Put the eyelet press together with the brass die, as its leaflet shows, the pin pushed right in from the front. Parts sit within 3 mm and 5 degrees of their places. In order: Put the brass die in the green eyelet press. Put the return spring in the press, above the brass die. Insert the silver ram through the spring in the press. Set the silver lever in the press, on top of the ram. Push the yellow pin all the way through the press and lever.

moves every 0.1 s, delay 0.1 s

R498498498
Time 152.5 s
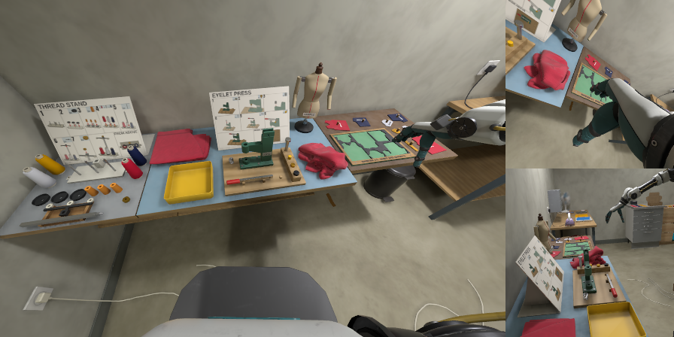C550 R630600351500600500502500600096t515488623i521606624m504606625r487607622l472604602e617520253 E501548

Rm500498500
Ri498500500m500481499r500489501l500498501
Ri496500500m500456485r500458494l502476507
Ri495500500m502445462r502437467l506446496
Rm502459456r503450448l507439468
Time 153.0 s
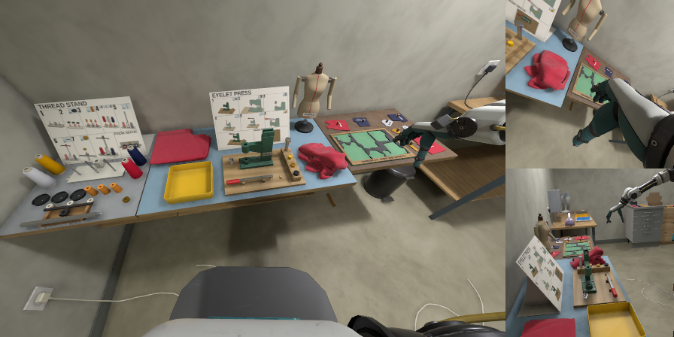C550 R630600351500600500502500600086t515488623i518605624m504572617r487577620l473589608e617520253 E501548

Ri498500500m502483469r502477457l505462455
Rl501489465
Rm500499494l500500486
Rm500500496r500500498l500502495
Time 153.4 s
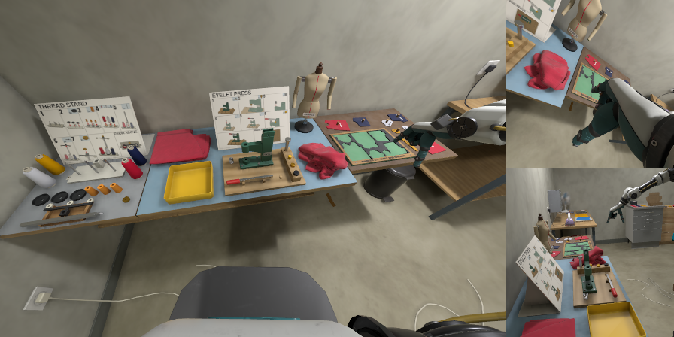C550 R630600351500600500502500600072t515488623i516605624m506544578r490539571l478538564e617520253 E501548

Rr500500498l500501497 B500503504
Rr500500498 B500510516
Rr500500498l501500499 B501520532
Rl501500499 B501529547
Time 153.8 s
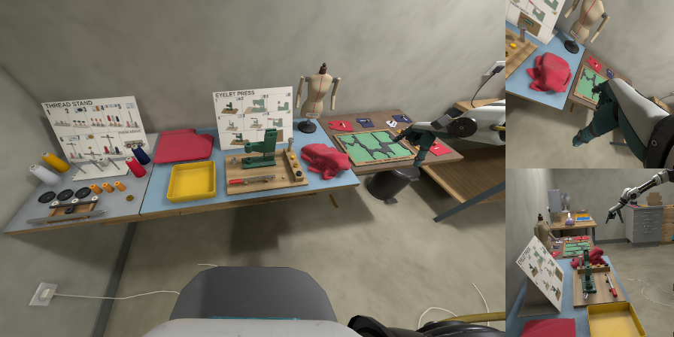C550 R629600352499600500502500600072t515488623i515605624m506544575r490539568l478539560e615520254 E501548

B501537560
Rr500501499 B500544570
B500547575
Rr500501499 B500547575
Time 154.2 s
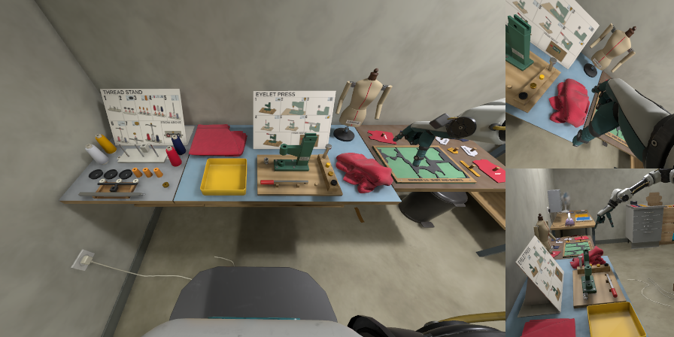C550 R629600351500600500502500600072t515488623i515605624m506544575r490540567l479539560e619520250 E501548

B500545573
B500541566
B500534555
B500526541
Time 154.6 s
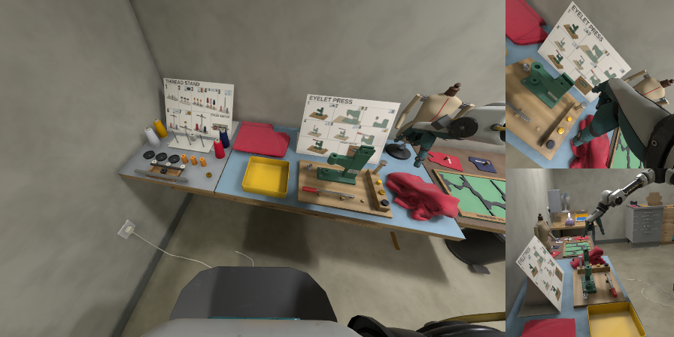C550 R630600351500600500502500600072t515488623i515606624m506544575r490540567l479539560e620520250 E501548

B500515525
hold
hold
hold
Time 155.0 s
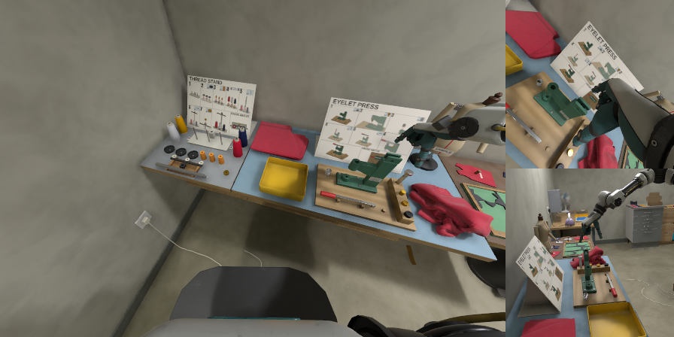C550 R631600351500600500502500600072t515488623i515606624m506544575r490540567l479539560e619521253 E501548

R498498500
hold
hold
hold
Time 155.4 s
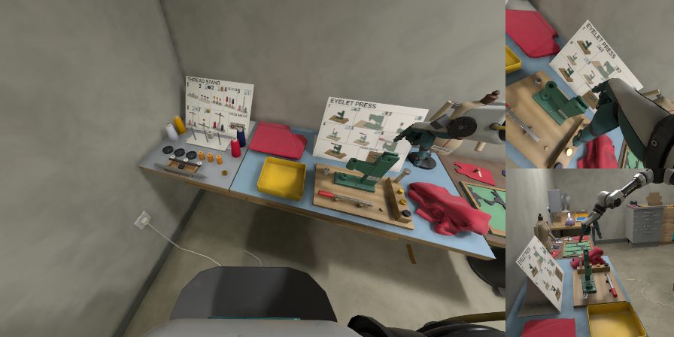C550 R630600351500600500502500600072t515488623i515606624m506544575r490540567l479539560e616520254 E501548

hold
hold
E496499
E477494
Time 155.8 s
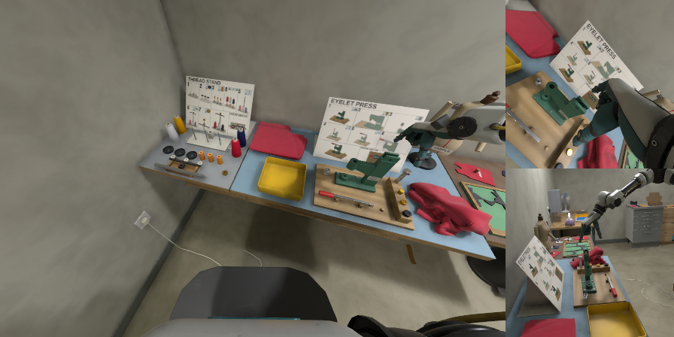C550 R630600351500600500502500600072t515488623i515606624m506544575r490540567l479539560e617520254 E501548

E446487
E412478
E390473
R498498498 E387472
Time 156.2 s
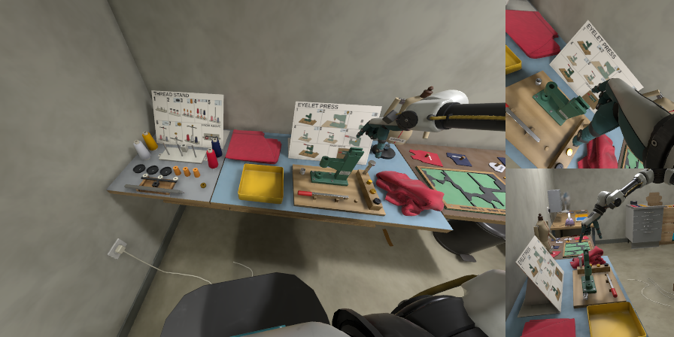C547 R600601377500600500480500598072t515488623i515606624m506544575r490540567l479539560e608521278 E488545

E406477
E439485
hold
hold
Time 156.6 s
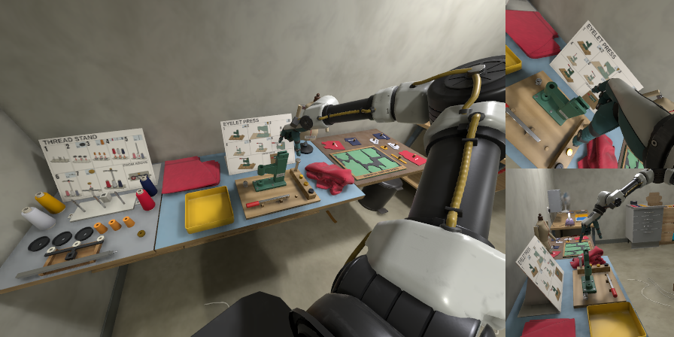C542 R539603402500600500445500584072t515488623i515606624m506544575r490540567l479539560e583523314 E466539

hold
hold
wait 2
R505491502500506500500t500505501i500495501
R510485505500512500500t500512501i500489501
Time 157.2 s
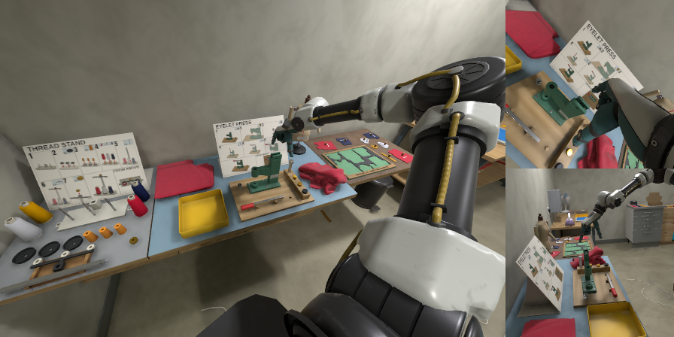C541 R534603403500600500443500582072t515488623i515606624m506544575r490540567l479539560e581523315 E465539

R515482508500517500500t500513501i500486501
R516487507499519501500t500513500i500487500
R517494506499521502500t500512500i500487500
R518500504499522503500t500513500i500487500
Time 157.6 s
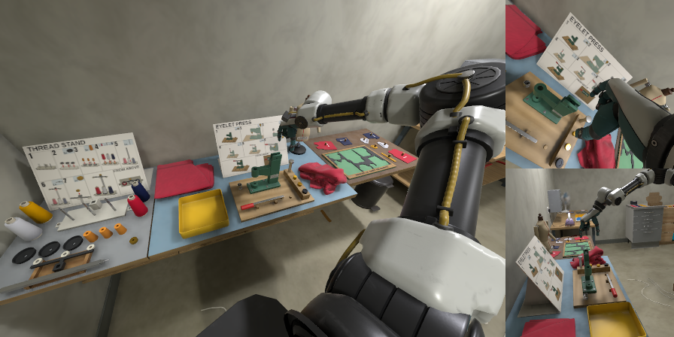C541 R539599406499600499459501591050t515502624i516590625m506544575r490540567l479539560e584525314 E465539

R518507502499521503500t500513500i500487500
R518513501499521504500t500511500i500488500
R517518500499522505500t500509500i500495500
R517522499499522505500t500508500i500496500
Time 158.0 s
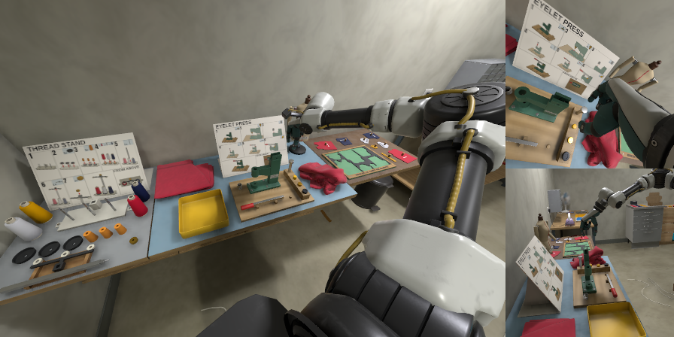C541 R546601407495600498486501599027t515517624i516574625m506544575r490540567l479539560e588532313 E465539

R517525497500522505500t500502499i500495499m500500499r500500499
R517527496501522505500t501516496i502480495m500500497r500500497l500500498
R517528496502523505500t500505499i500495499m500500499r500500499l500499500
R518528496503523505500t502520495i502484495m500500498r500500498l500500498
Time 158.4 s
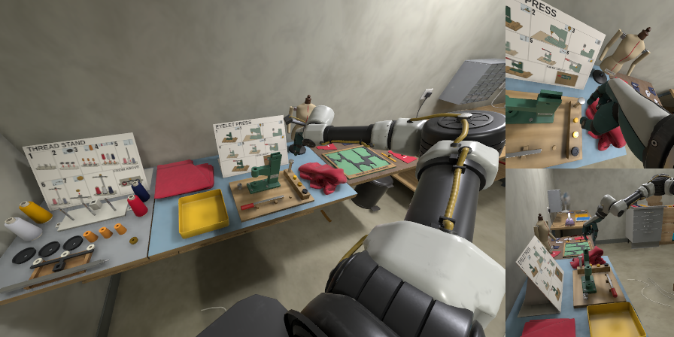C541 R552610407487599501514501599013t515526623i516565624m506544573r490540566l479539559e593542312 E465539

R518527496505522506500t499493502i498510503m500500502r500500501l500500501
R518526496506522507500
R517526496508522508500
R516526494509521509500t500495501r500500501
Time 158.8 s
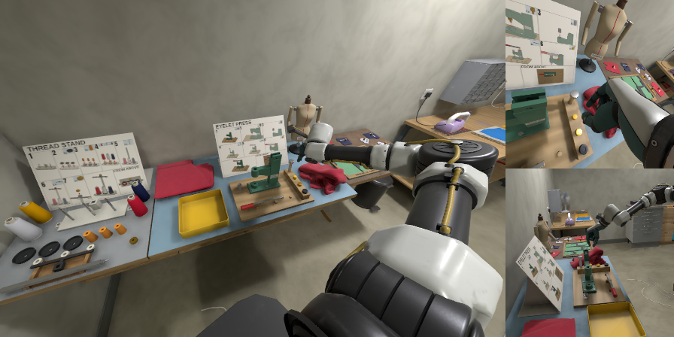C541 R559621406481598510542499591010t515530623i516565625m506544574r490540565l479539559e597555309 E465539

R513529491510519510500e510551481
R510532489510518512500e508545480
R506535484510516513500e506529482
R503536481509514514500e505535478
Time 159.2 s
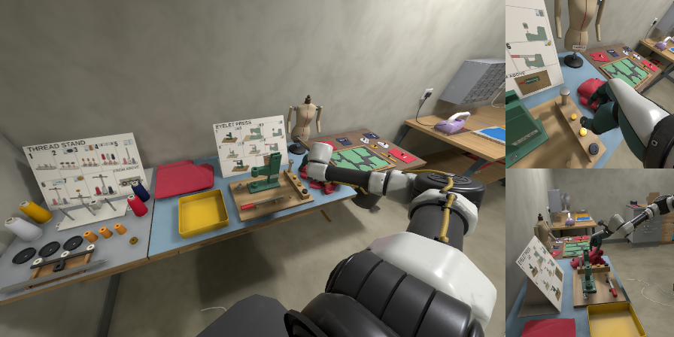C541 R564632405474593528564495576017t515525624i515569625m506544574r490540566l479539560e600571303 E465539

R499530481507510512500e503536478
R498521485504507508500e501533481
R498510492502503504500
hold
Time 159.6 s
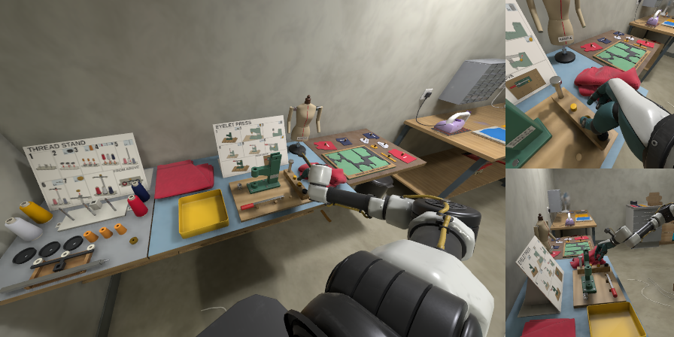C541 R564645399465584541576499565017t515525624i515569625m506544574r490540566l479539560e601584295 E465539

hold
hold
hold
hold
R499497498
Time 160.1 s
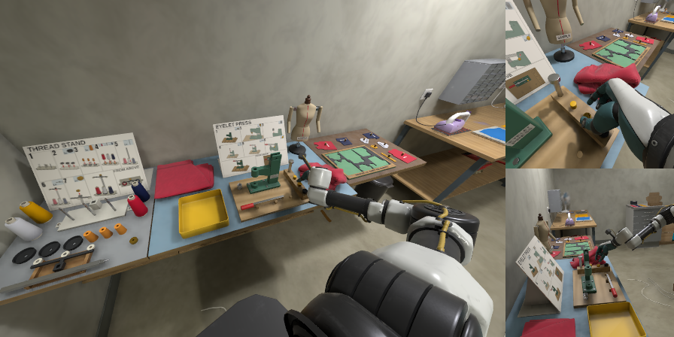C541 R564645399465584541576500565017t515525624i515569625m506544574r490540566l479539560e601584295 E465539

hold
hold
R499498499
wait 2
R500506498500501500500t500501500
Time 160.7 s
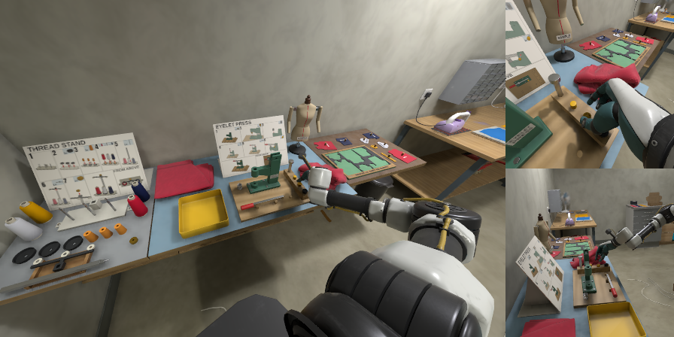C541 R564645399465584541576500565017t515525624i515569625m506544574r490540566l479539560e602582295 E465539

R501514498
R500521498
R500520499501500500500
R499514499
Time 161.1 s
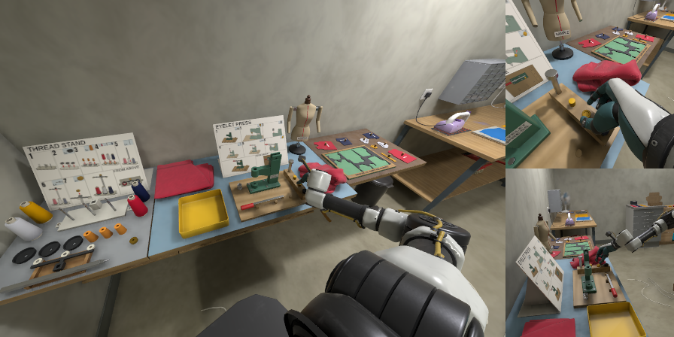C541 R564649398465584541576500565016t515525624i515569625m506544574r490540566l479539560e599593292 E465539

R499507499
hold
hold
hold
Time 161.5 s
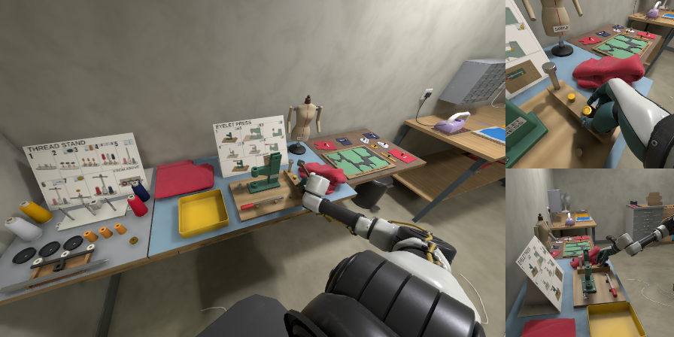C541 R564654398465584542576500565016t515525624i515569625m506544574r490540566l479539560e596600289 E465539

Rt500505500i500495500
hold
Rt500505500i500494500
Rt500504500i501494500
Rt500501499i500497499
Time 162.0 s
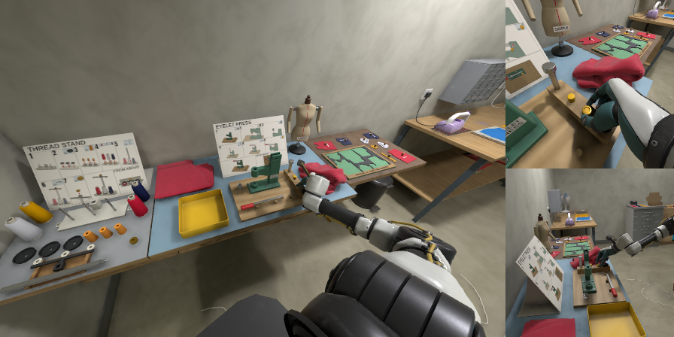C541 R564654398465584542576500565010t515530625i515564626m506544574r490540566l479539560e596600289 E465539

Rt500507498i501492498m500500498r500500498l500500499
Rt501513496i502488496m500500497r500500497l501500497
Rt501515496i502487496m500500497
Rt501515496i502486496m500500497r500500497l501501497
